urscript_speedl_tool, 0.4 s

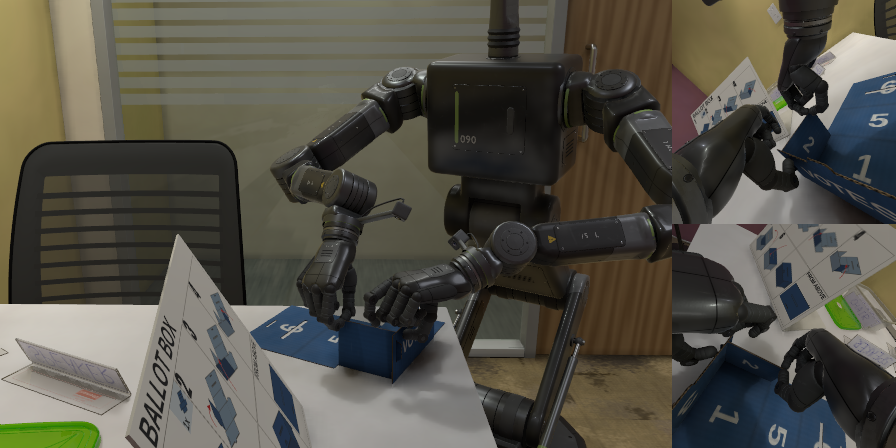R 5 419 877, 13 99 -8, -51 0 -86, 0, tips 18 38 105, 20 51 105, 6 45 63, -10 43 56, -22 42 51. L 76 409 836, -46 88 -13, 83 48 28, 27, tips 16 -18 106, 16 -76 108, 6 -44 74, -10 -40 66, -22 -39 60. Base. Camera 483, 0 27 96, 100 0 0

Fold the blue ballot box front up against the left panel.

speedl(in_tool([-0.001, 0.000, 0.000, 0.00, 0.00, 0.00]), a=5) # right
rq_move(255) # right
set_thumb([0.000, 0.000, 0.000]) # right
set_index([0.000, 0.000, 0.000]) # right
set_middle([0.000, 0.000, 0.000]) # right
set_ring([0.000, 0.000, 0.000]) # right
set_little([0.000, 0.000, 0.000]) # right
speedl(in_tool([0.023, 0.025, -0.074, -0.09, -0.04, -0.15]), a=5) # left
rq_move(184) # left
set_thumb([0.000, 0.000, 0.000]) # left
set_index([0.000, 0.000, 0.000]) # left
set_middle([0.000, 0.000, 0.000]) # left
set_ring([0.000, 0.000, 0.000]) # left
set_little([0.000, 0.000, 0.000]) # left
set_base([0.000, 0.000, 0.000])
